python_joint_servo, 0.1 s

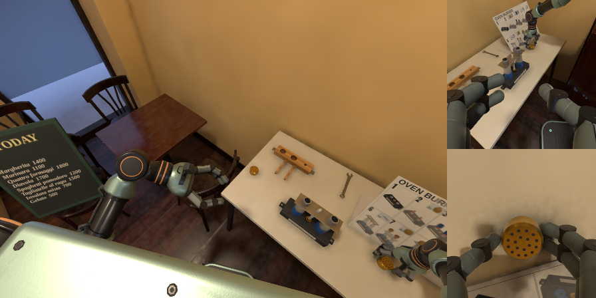R joints 10 39 36 47 -58 -80, 337 -611 21, 0 0 -100, 73 68 0, 51, tips 0 -35 146, 12 33 146, -12 33 146. L joints -14 21 136 77 -84 30, 334 71 402, 11 -88 -46, -99 -7 -11, 42, tips 0 30 146, 12 -29 147, -12 -29 147. Torso joints 930. Base. Head 12 53. Camera 125 15 884, 59 13 -80, 22 -98 0
right.servo_j([0.174, 0.678, 0.620, 0.814, -1.019, -1.396])
right.gripper.move(0.051)
right.move_thumb(0.000, -0.035, 0.146)
right.move_index(0.012, 0.033, 0.146)
right.move_middle(-0.012, 0.033, 0.146)
left.servo_j([-0.247, 0.362, 2.377, 1.349, -1.474, 0.518])
left.gripper.move(0.042)
left.move_thumb(0.000, 0.030, 0.146)
left.move_index(0.012, -0.029, 0.147)
left.move_middle(-0.012, -0.029, 0.147)
torso.move(0.930)
base.move(0.000, 0.000, 0.000)
head.move(0.218, 0.925)

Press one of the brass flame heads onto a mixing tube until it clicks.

right.gripper.move(0.043)
right.move_thumb(0.000, -0.030, 0.146)
right.move_index(0.012, 0.028, 0.146)
right.move_middle(-0.012, 0.028, 0.146)
left.move_thumb(0.000, 0.030, 0.145)
head.move(0.217, 0.925)
